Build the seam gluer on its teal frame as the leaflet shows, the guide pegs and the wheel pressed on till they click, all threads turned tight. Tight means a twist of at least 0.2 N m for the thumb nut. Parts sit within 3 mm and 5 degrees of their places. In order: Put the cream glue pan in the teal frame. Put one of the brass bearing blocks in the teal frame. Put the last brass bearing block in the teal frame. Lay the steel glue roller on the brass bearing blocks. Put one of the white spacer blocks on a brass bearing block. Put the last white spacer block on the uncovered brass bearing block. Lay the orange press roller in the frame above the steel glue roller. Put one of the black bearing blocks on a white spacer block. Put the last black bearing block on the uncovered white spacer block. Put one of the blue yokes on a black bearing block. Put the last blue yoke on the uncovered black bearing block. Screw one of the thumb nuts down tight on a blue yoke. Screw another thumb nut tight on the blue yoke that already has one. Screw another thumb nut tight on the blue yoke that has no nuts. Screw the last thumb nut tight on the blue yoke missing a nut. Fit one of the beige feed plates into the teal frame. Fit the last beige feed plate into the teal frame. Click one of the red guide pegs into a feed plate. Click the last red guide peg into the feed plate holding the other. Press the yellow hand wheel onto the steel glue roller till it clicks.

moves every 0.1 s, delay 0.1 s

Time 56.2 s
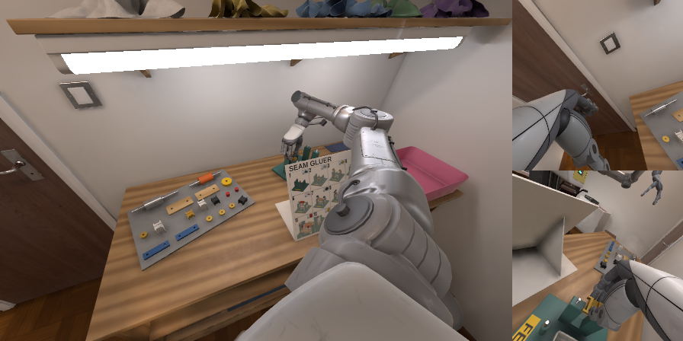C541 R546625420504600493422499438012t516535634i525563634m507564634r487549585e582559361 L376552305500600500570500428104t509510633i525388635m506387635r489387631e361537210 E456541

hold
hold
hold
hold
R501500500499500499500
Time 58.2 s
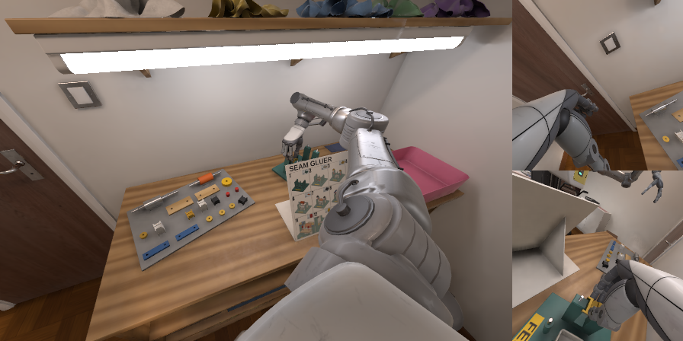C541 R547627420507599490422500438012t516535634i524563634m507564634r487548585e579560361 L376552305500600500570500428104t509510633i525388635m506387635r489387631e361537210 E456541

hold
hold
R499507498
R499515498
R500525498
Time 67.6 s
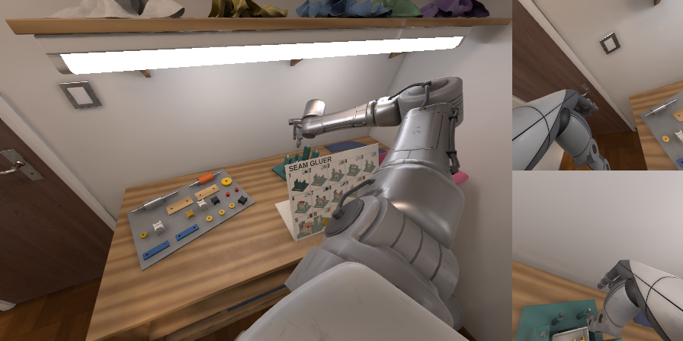C541 R555620443500600500500500600032t514525633i516599638m507547578r489544570e601537347 L376552305500600500570500428104t509510633i525388635m506387635r489387631e361537210 E456541

R507499492500520500500t500499500i500499499
R507499492500520500500t500501500i500497500
R506500492500520500500i500496500
R506500492500520500500t500499500i500496500
R506499492500520500500t500499500i500496500
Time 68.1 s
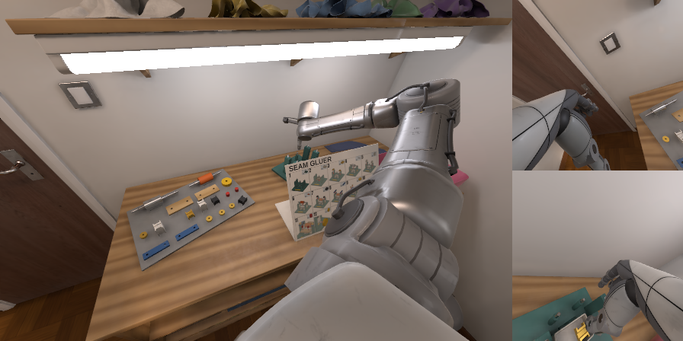C541 R558620440500600500536500593035t514522634i516601636m506547580r489544571e601538348 L376552305500600500570500428104t509510633i525388635m506387635r489387631e361537210 E456541

R506498493500520499500i500496500
R506499493499520499500i500496500
R506500492499520500500i500496500
R506499492500520500500t499495500i499496500
R506500492500519499500i499496500e492509507
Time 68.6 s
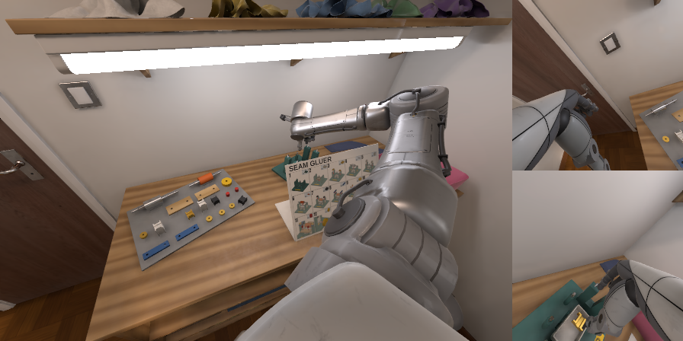C541 R562620437500600500567500574033t514521634i517594636m506547580r489544571e599542350 L376552305500600500570500428104t509510633i525388635m506387635r489387631e361537210 E456541

R507504493500519499500i500496500e490509508
R507510494500517500500t499497500i500496500e491515508
R506522496500511500500i501496500e494521506
R506532498i500496500e495522505
R504535498t500498500i500495500e494521506
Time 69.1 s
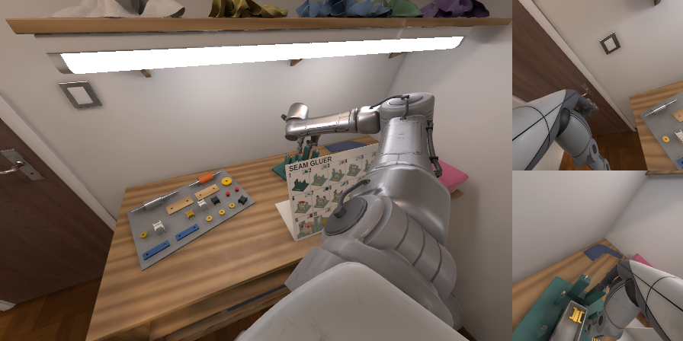C541 R565628434500600500587500550036t513515634i516587636m506547580r489544571e596550353 L376553305500600500570500428104t509510633i525388635m506387635r489387631e361537210 E456541

R502531499t500498500i500495500
R501525499i500495500
R501519498t500498500i500494500
R500509498i500494500
Ri500494500
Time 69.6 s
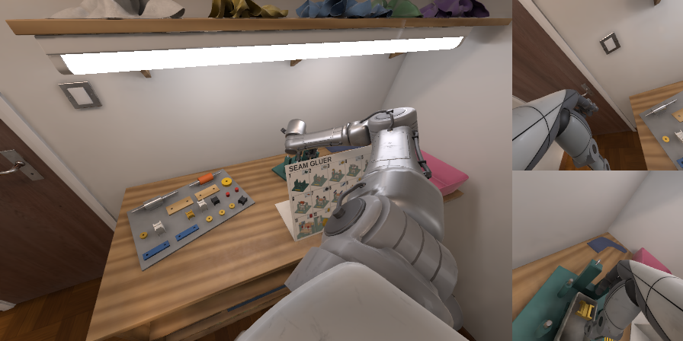C541 R566641434500600500587500550034t512513634i516580636m507547580r489544571e594556354 L376553305500600500570500428104t509510633i525388635m506387635r489387631e361537210 E456541

Ri500494500
Ri500494500
Ri500494500
Ri500494500
Ri500493500
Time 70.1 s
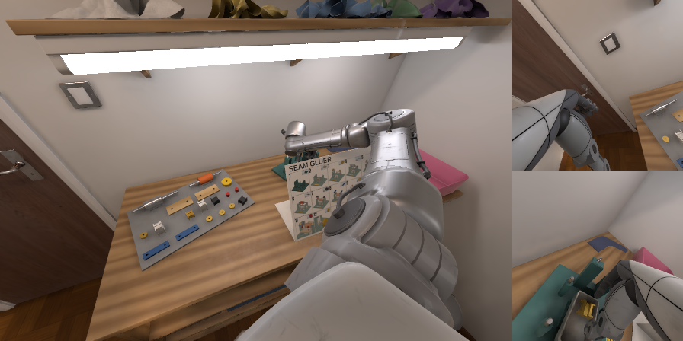C541 R566642434500600500587500550031t512512634i517571636m507547580r489544571e594557354 L376553305500600500570500428104t509510633i525388635m506387635r489387631e361537210 E456541

Ri500493500
Ri501493500
Rt501516499i502487496m500500499r500500499
Rt500503500i500498500
Rt501503500i500501500m500501500r500500501
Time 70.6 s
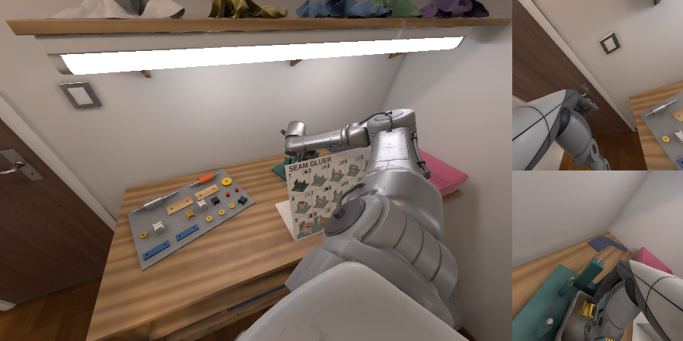C541 R566642434500600500587500550021t513515634i518559635m507547580r489544571e594557354 L376553305500600500570500428104t509510633i525388635m506387635r489387631e361537210 E456541

Rt500501500m500500501r500500501
Rt501507500i500501500
Rt501508500
Rt501508500
Rt501507500
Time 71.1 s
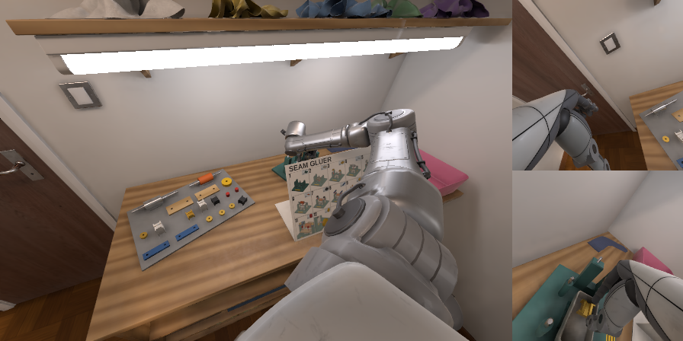C541 R566642434500600500587500550012t514525634i518560635m507547581r489544572e594557354 L376553305500600500570500428104t509510633i525388635m506387635r489387631e361537210 E456541

Rt501506500
Rt501506500
Rt501505500
Rt501505500
Rt501505500
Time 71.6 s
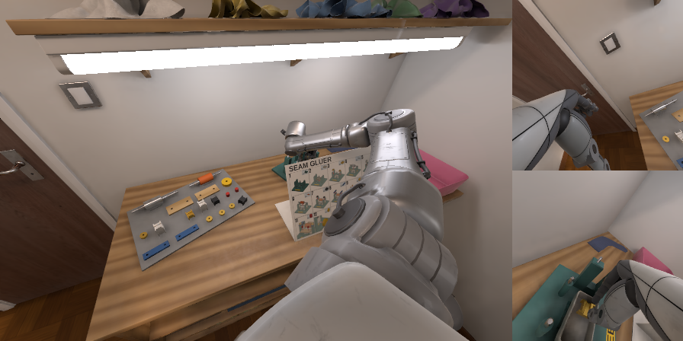C541 R566642434500600500587500550003t516534634i518560635m507547581r489544572e594557354 L376553305500600500570500428104t509510633i525388635m506387635r489387631e361537210 E456541

Rt501505500e496498503
Rt500505499i500495499m500500499e493491506
Rt502517494i503482493m500500497r500500497e492487506
Rt500501500i500501500m500500499r500500499e491487506 Le500500501
Rm500500501r500500501e490488506
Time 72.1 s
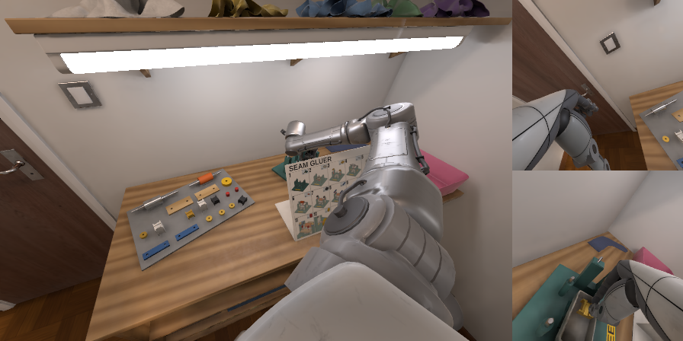C541 R566642434500600500587500550000t517543633i518555634m507547579r489544570e592551355 L376553305500600500570500428104t509510633i525388635m506387635r489387631e361537210 E456541

Rr500500502e490490506
Rr500500501e491492505
Re492492505 Le500501501
hold
hold
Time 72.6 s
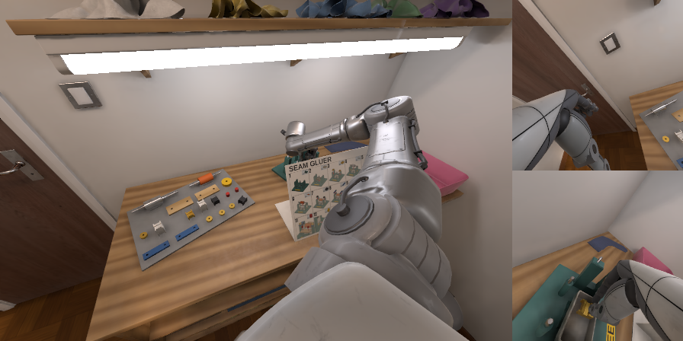C541 R566642434500600500586500550000t517541634i518560635m507547580r489544572e590547356 L376552305500600500570500428104t509510633i525388635m506387635r489387631e361537210 E456541

hold
R501501498t500499500i500501500
R502502498
R502503498
R501502498
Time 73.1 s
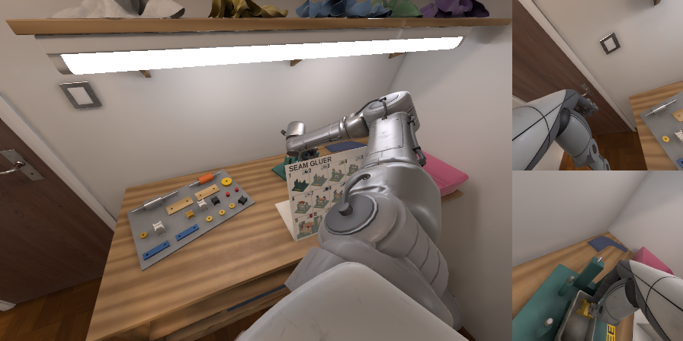C541 R566643434500600500586500550000t517540634i518560635m507547580r489544572e590548356 L376552305500600500570500428104t509510633i525388635m506387635r489387631e361536210 E456541

hold
R500499499
hold
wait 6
R501500498500501499500
R501503498500503498500
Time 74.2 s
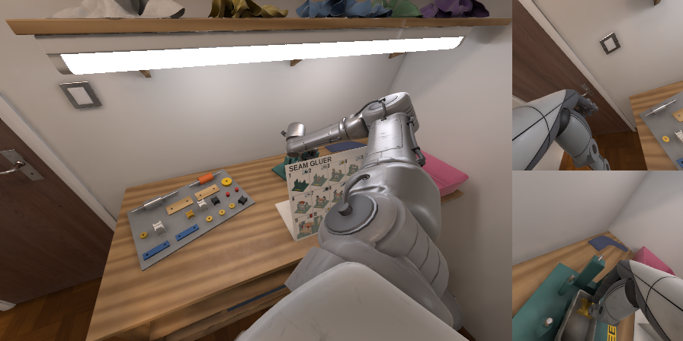C541 R567644434500600500587499550000t517540634i518561635m507547580r489544572e590548357 L376552305500600500570500428104t509510633i525388635m506387635r489387631e361536210 E456541

R500505498501504497500
R499506499501504497500
R499506498501503498500
R500506498501503498500
R501506498
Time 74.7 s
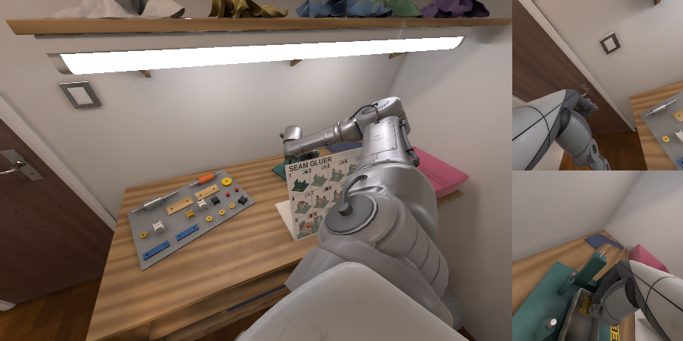C541 R567647434505600501590495544000t517540634i518561635m507547580r489544572e587552358 L376552305500600500570500428104t509510633i525388635m506387635r489387631e361536210 E456541

R500505499
R500502499
hold
hold
R500499499
hold
hold
R500499498
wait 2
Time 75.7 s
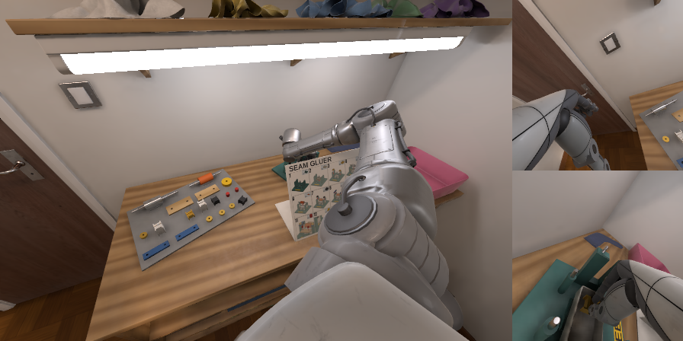C541 R567649434505600501590495544000t517540634i518561635m507547580r489544572e586554359 L376552305500600500570500428104t509510633i525388635m506387635r489387631e361536210 E456541

R500499499
hold
hold
R500499498
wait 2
R500500499t500505499i500496499m500500499r500500499
Rt501510497i501491497m500500496r500500497
Rt501510497
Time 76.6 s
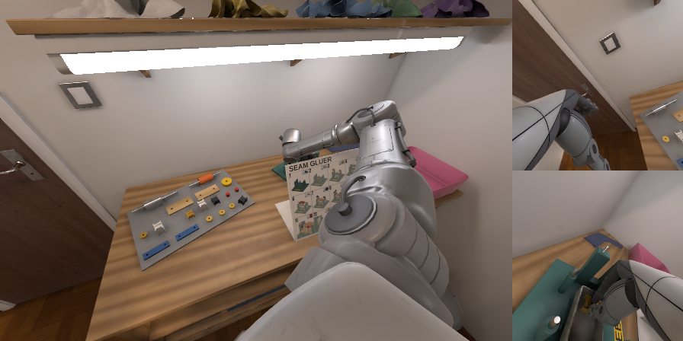C541 R567650434505600501590495544000t517542634i518558635m507547580r489544571e586554359 L376552305500600500570500428104t509510633i525388635m506387635r489387631e361536210 E456541

Rt499497501i499504501m500500501r500500501
hold
hold
Rm500500501
Rt500498500i500502501
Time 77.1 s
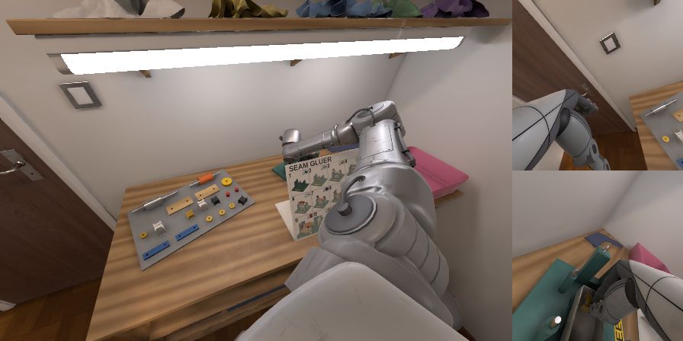C541 R567650434505600502590495544000t517541634i518559635m507547580r489544571e586554359 L376552305500600500570500428104t509510633i525388635m506387635r489387631e361536210 E456541

R500500498t500499500i500503501
hold
Ri499503501
hold
R501499498
Ri499502501
R501500498
Rt500501500
R501500498
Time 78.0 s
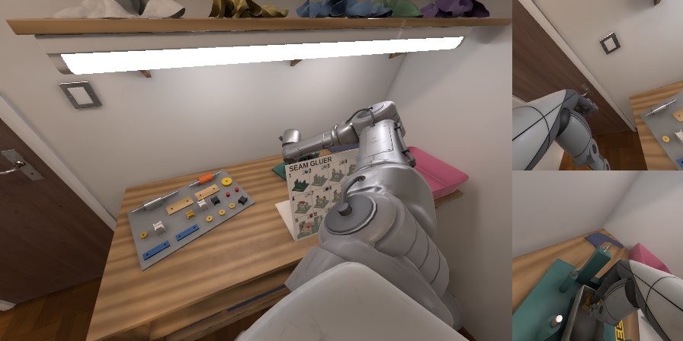C541 R567650434505600502590495544000t517540634i517560636m507547580r489544571e586555359 L376552305500600500570500428104t509510633i525388635m506387635r489387631e361536210 E456541

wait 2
R500500498500501500500
R499500498500503500500i499503500
R498500497500503500500
R497500497500503500500
R497500497500504500500i499501500
R497500498500504500500i499500500
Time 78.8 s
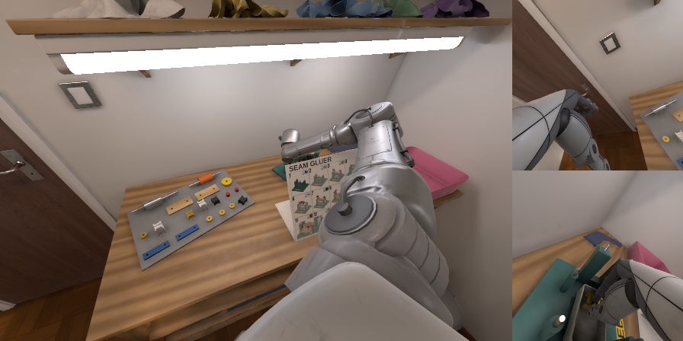C541 R566650434505600502591495540000t517540634i517563636m507547580r489544571e585556359 L376552305500600500570500428104t509510633i525388635m506387635r489387631e361536210 E456541

R497500498500503500500i499499500
R496500497500503500500i500498499
R496500497500504500500i500497499
R497500498500504500500i500497499
R498499499500503500500i500497500
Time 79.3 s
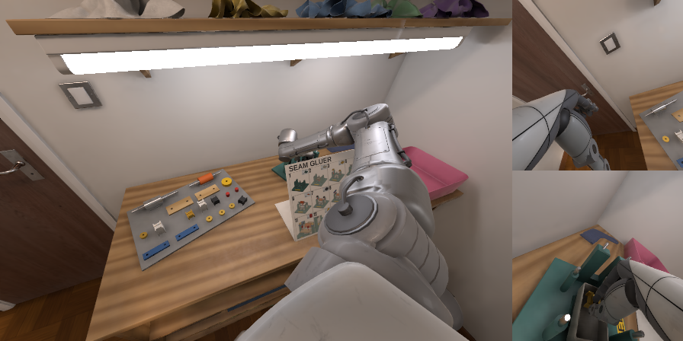C541 R564651434506600501594494534000t517541634i517562636m507547580r489544571e583557360 L376552305500600500570500428104t509510633i525388635m506387635r489387631e361536210 E456541

R498499499500503500500
R498500498500503500500
R499500498500503500500i500498499
R499500498500503501500
R498500499500503501500
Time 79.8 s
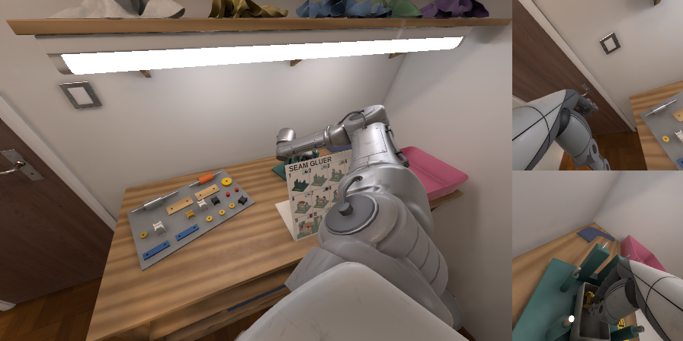C541 R564650433506600501595494529000t517541634i517560636m507547580r489544571e582558361 L376552305500600500570500428104t509510633i525388635m506387635r489387631e361536210 E456541

R498500499500503500500
R498500499500503500500
R499499498500504500500
R499499498500504500500
R499500498500503500500
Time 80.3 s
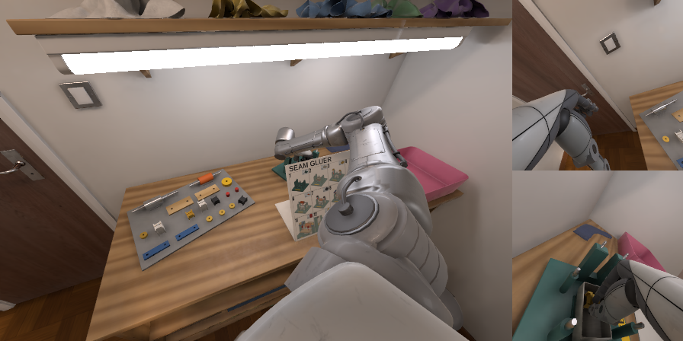C541 R564651433506600501597494523000t517541634i517560635m507547580r489544571e580559361 L376552305500600500570500428104t509510633i525388635m506387635r489387631e361536210 E456541

R499499499500503500500
R498499498500503500500
R498500498500503500500i499500500
R499500498500503501500
R499500499500503501500
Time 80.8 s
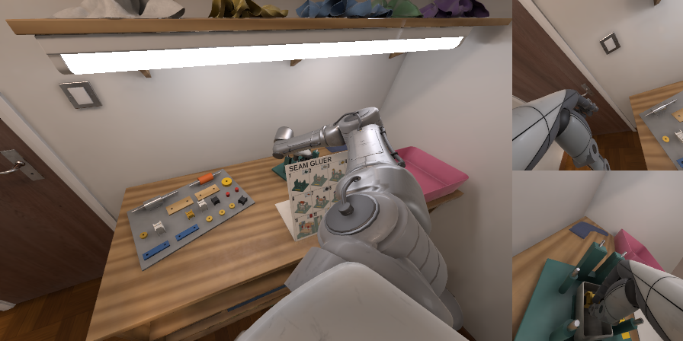C541 R563651433506600500598494518000t517541634i517560635m507547580r489544571e579559362 L376552305500600500570500428104t509510633i525388635m506387635r489387631e361536210 E456541

R499500499500503500500
R499500498500503500500
R499500498500503500500
R499500498500504500500
R499500498500504500500
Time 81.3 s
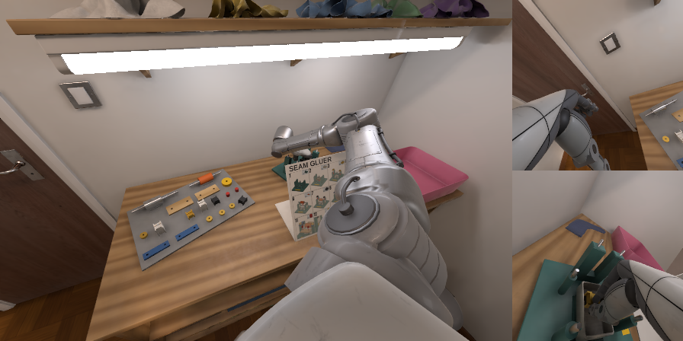C541 R563651433506600500599494512000t517541634i517561635m507547580r489544571e577561363 L376552305500600500570500428104t509510633i525388635m506387635r489387631e361536210 E456541

R499500498500503500500
R499500498500503500500
R499500498500503500500i499500500
R499500498500503500500
R499500498500503500500i499501500
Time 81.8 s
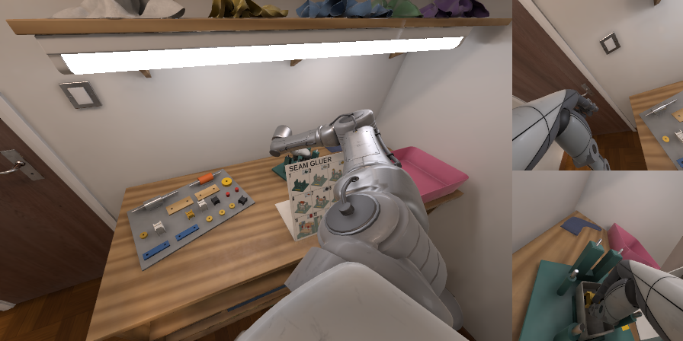C541 R562651433506600500600494506000t517541634i517560635m507547580r489544571e576561363 L376552305500600500570500428104t509510633i525388635m506387635r489387631e361536210 E456541

R499500498500503500500
R499500499500503501500
R499500499500503501500
R499500498500504500500
R499500498500504500500
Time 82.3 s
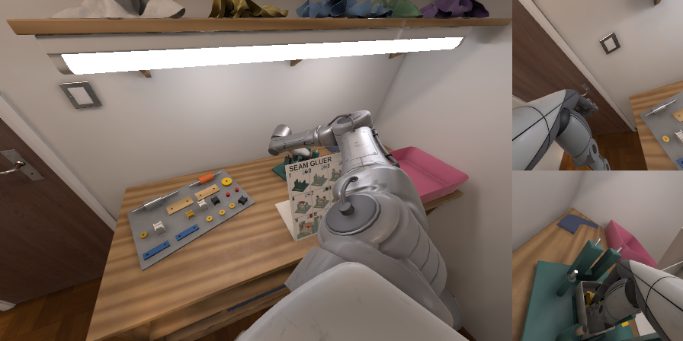C541 R562651433505600499600495500000t517541634i517561635m507547580r489544571e574562364 L376552305500600500570500428104t509510633i525388635m506387635r489387631e361536210 E456541

R499500498500503500500
R499500498500503500500
R499500498500503500500e491502504
R499500498500503500500
R499500498500503500500
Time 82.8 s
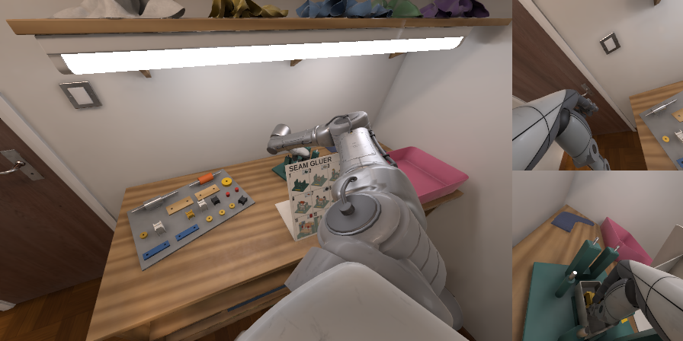C541 R561650433506600499600494494000t517541634i517561635m507547580r489544571e572562364 L376552305500600500570500428104t509510633i525388635m506387635r489387631e361536210 E456541

Ri500499501
hold
hold
hold
R500495499500499501500t500499500
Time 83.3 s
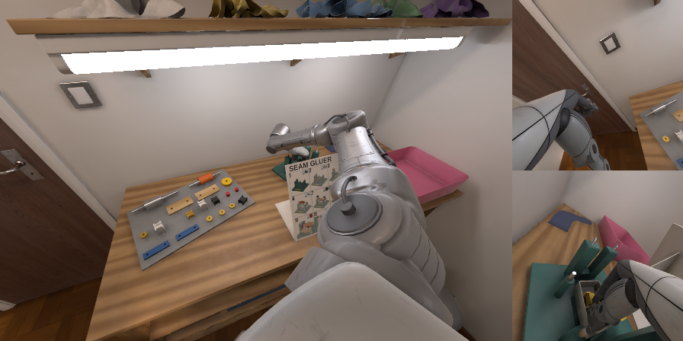C541 R561650433506600499600494492000t517541634i517560636m507547580r489544571e572563365 L376552305500600500570500428104t509510633i525388635m506387635r489387631e361536210 E456541

R500490499500498501500t499496500i499505499
R501489499500497501500t499493500i499509499
R501492499500495500500t499490500i499511499
R501494499500494500500t498489500i499511500
R501495499500494501500
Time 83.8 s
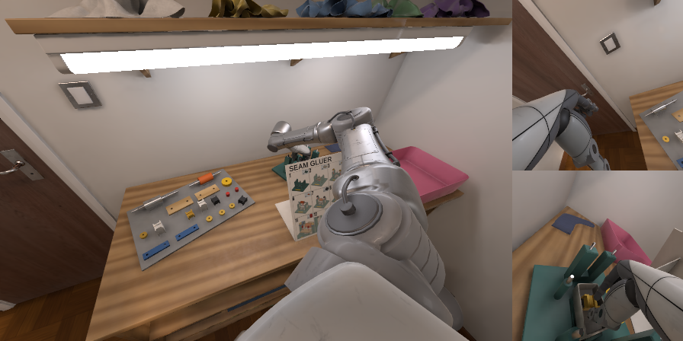C541 R562647433505600499600495498010t516532634i517569635m507547580r489544571e574560364 L376552305500600500570500428104t509510633i525388635m506387635r489387631e361536210 E456541

R502496499500494501500
R502496499500493501500i500502500
R502496498500493500500
R501496498500494500500
R501496499500495501500
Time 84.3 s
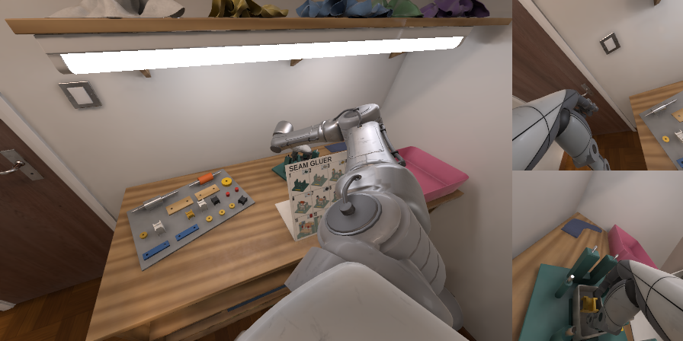C541 R562646433504600499599496511019t515526634i516575635m507547580r489544571e578557362 L376552305500600500570500428104t509510633i525388635m506387635r489387631e361536210 E456541

R501496499500495501500
hold
hold
hold
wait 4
R501499499501499500500t501504500i500497500
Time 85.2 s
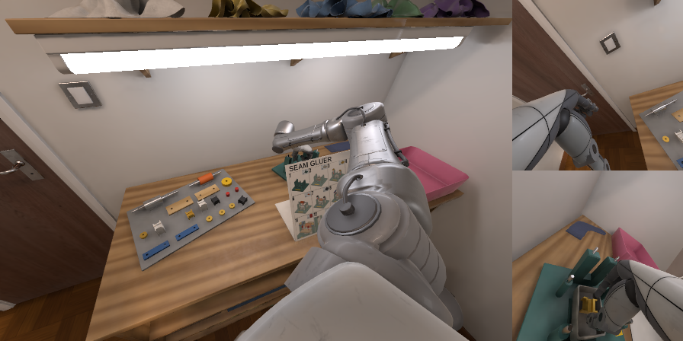C541 R562645433503600499599497515019t515526634i516575635m507547580r489544571e580556362 L376552305500600500570500428104t509510633i525388635m506387635r489387631e361536210 E456541

R501499499501498500500t501506500i500495500
R501499498500497500500i500495500
Rt501505500i500495500
R501498499500498500500t501504500i500495500
R501499499501498499500t500504500i500495500
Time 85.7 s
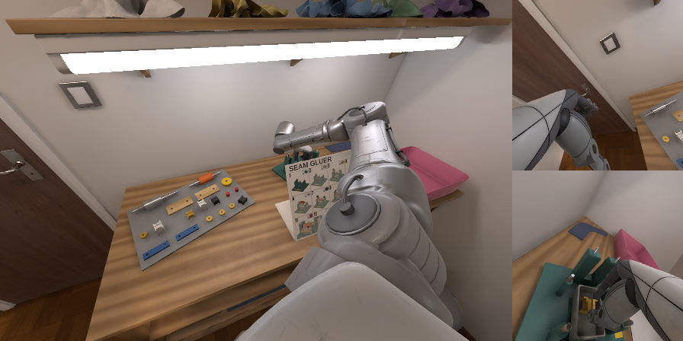C541 R563645433503600500598497519008t516534634i517568636m507547580r489544571e581555361 L376552305500600500570500428104t509510633i525388635m506387635r489387631e361536210 E456541

R501499499501497499500t501504500i501494500
Rt501504500i501494500
R501499498500498500500t501504500
R501499498500497500500t501508498i501491497m500500499r500500499
Rt500501500i500499500m500500501r500500501
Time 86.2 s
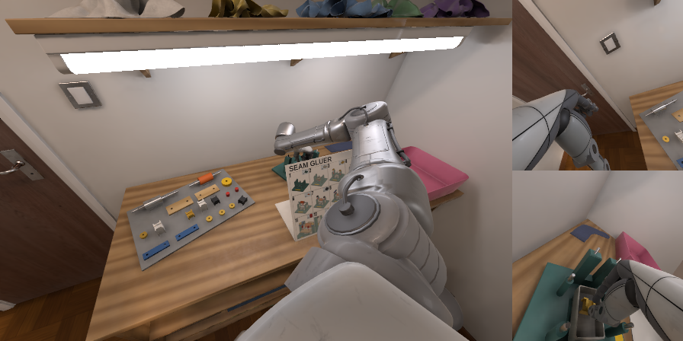C541 R563645433504600500597496523000t517541634i518559635m507547580r489544571e582555361 L376552305500600500570500428104t509510633i525388635m506387635r489387631e361536210 E456541

R500499499500498500500t500503499i500496499m500500501r500499500
R500499498500497500500t501512495i502488495m500500498r500500498
R501499498t500501500i500499500m500500499r500500499
R501499498501498500500t499497501i499505501m500500501r500500501
R501499499501498500500m500500501
